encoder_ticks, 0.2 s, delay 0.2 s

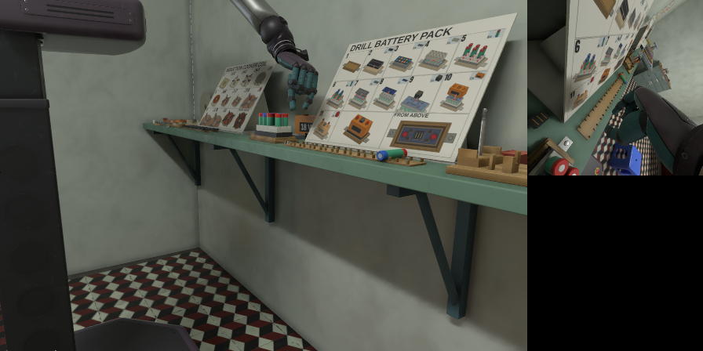R joints -31 66 -41 97 -9 36 90, 499 -126 903, -24 -12 -96, 19 -98 7, 14, tips 15 27 124, 15 67 125, 6 43 72, -10 41 64, -22 39 57. Torso joints 797. Base. Camera -65 -871 907, 52 83 -19, 85 -53 0
1695,2796,1584,3152,1945,2457,3070,14,15,27,124,15,67,125,6,43,72,-10,41,64,-22,39,57,797,0,0,2048

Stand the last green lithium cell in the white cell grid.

1793,2828,1522,3324,1996,2021,3152,13,16,26,124,15,67,125,6,43,75,-10,40,66,-21,39,59,797,0,0,2048
